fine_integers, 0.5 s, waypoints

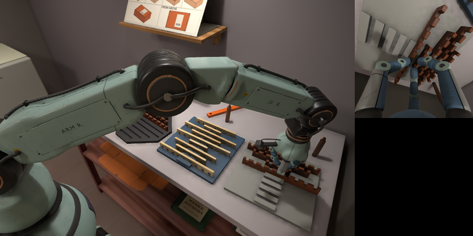R 506 -473 917, 12 2 -99, 99 8 12, 18, tips 0 -17 146, 15 8 146, -14 8 146. Camera -14 -470 1455, 61 48 -63, 60 -80 -3
50616,-47293,91741,20781,22488,1462,1805,0,-1747,14626,1470,839,14623,-1437,846,14611

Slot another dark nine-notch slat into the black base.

50675,-47301,90126,20803,22432,1436,1630,0,-1544,14627,1275,743,14622,-1298,758,14617
